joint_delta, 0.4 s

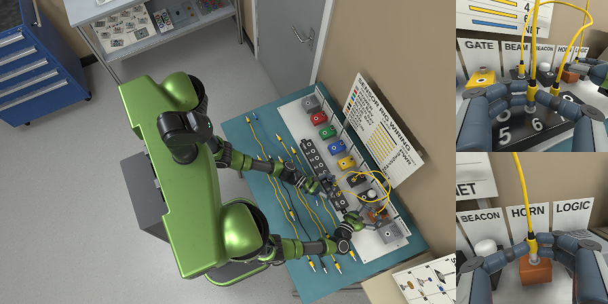R joints 16 6 58 107 -54 -29, 659 -272 922, 99 -9 -6, -9 -100 0, 7, tips 0 -11 126, 12 13 130, -12 13 130. L joints -27 2 61 118 -41 -35, 566 -86 913, 92 -38 -8, -38 -93 0, 7, tips 0 12 125, 12 -13 130, -12 -13 130. Torso joints 749. Base. Camera 85 -379 2434, 6 40 -92, 92 -38 -11

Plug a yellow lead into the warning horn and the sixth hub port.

R499507479509497485493t500513491i500487492m500487493 L499507480512495484493t500488493i500513492m500512494 B500500500
